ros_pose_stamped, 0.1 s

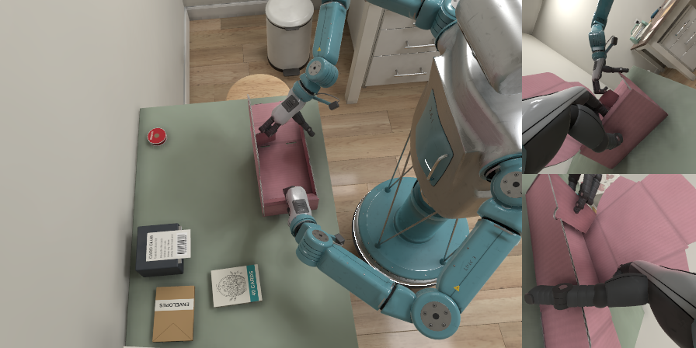R 550 -134 52, 30 -8 -95, 79 59 19, 71, tips 95 -18 87, 23 66 97, 5 70 102. L 535 106 56, 23 -39 -89, -5 91 -41, 13, tips 15 -25 124, 16 -62 125, 7 -43 71. Base. Camera 603 563 1143, 0 -45 -89, -100 8 -4
right_pose: {position: {x: 0.5498, y: -0.1343, z: 0.0521}, orientation: {x: 0.453, y: 0.878, z: 0.032, w: 0.152}}
right_gripper: {position: 0.0708}
right_thumb: {thumb_x: 0.0948, thumb_y: -0.0175, thumb_z: 0.0867}
right_index: {index_x: 0.0227, index_y: 0.0664, index_z: 0.0968}
right_middle: {middle_x: 0.0047, middle_y: 0.0702, middle_z: 0.1023}
left_pose: {position: {x: 0.5354, y: 0.1061, z: 0.0564}, orientation: {x: -0.048, y: 0.971, z: -0.205, w: 0.110}}
left_gripper: {position: 0.0127}
left_thumb: {thumb_x: 0.0147, thumb_y: -0.0251, thumb_z: 0.1240}
left_index: {index_x: 0.0161, index_y: -0.0620, index_z: 0.1248}
left_middle: {middle_x: 0.0066, middle_y: -0.0435, middle_z: 0.0707}
base: {forward: 0.0000, left: 0.0000, turn_left: 0.000}

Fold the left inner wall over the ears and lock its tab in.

right_pose: {position: {x: 0.5495, y: -0.1359, z: 0.0451}, orientation: {x: 0.456, y: 0.877, z: 0.024, w: 0.148}}
right_gripper: {position: 0.0690}
right_thumb: {thumb_x: 0.0943, thumb_y: -0.0172, thumb_z: 0.0875}
right_index: {index_x: 0.0226, index_y: 0.0660, index_z: 0.0964}
right_middle: {middle_x: 0.0044, middle_y: 0.0681, middle_z: 0.1026}
left_pose: {position: {x: 0.5359, y: 0.1025, z: 0.0484}, orientation: {x: -0.047, y: 0.972, z: -0.206, w: 0.107}}
left_gripper: {position: 0.0000}
left_thumb: {thumb_x: 0.0161, thumb_y: -0.0315, thumb_z: 0.1230}
left_index: {index_x: 0.0161, index_y: -0.0610, index_z: 0.1238}
left_middle: {middle_x: 0.0065, middle_y: -0.0435, middle_z: 0.0707}
